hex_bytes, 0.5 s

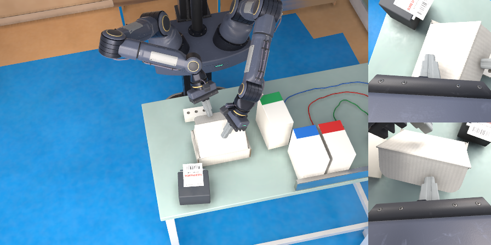R 11 1505 1076, 25 85 -46, -88 0 -48, 0. L 68 1505 970, -41 88 -25, -45 4 89, 0. Base. Camera 1659, -5 82 57, 100 6 0

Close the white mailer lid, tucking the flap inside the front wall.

7C27F3876800800800FFF7C181D9D970B7538F7FFB800800800
